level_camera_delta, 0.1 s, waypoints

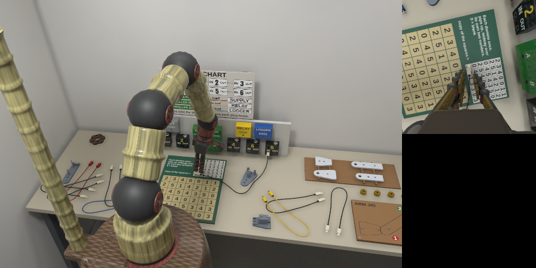R -67 1196 1239, -16 98 6, 35 0 94, 21. Base. Camera 1264, -3 63 77, 100 5 0

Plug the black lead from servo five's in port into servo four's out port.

R501536500499501500500 B500500500
